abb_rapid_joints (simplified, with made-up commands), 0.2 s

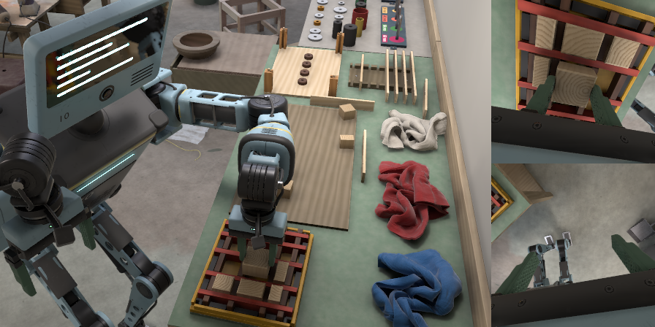R joints 22 137 43 106 139 -94 42, 414 -278 272, 0 0 -100, 0 -100 0, 110. L joints 133 17 -83 81 95 -99 -3, 570 62 85, 0 0 -100, -92 -39 0, 52. Torso joints 260. Base. Camera 999 -546 930, -47 62 -62, 80 60 -1
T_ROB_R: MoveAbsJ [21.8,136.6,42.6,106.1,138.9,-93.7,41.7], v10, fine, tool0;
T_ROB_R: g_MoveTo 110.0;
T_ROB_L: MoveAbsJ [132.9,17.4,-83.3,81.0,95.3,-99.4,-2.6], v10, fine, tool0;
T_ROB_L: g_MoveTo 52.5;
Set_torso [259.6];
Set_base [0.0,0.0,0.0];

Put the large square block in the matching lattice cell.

T_ROB_L: MoveAbsJ [132.0,17.6,-83.6,81.4,94.5,-98.7,-2.6], v50, fine, tool0;
T_ROB_L: g_MoveTo 42.5;
Set_base [0.0,0.1,0.0];
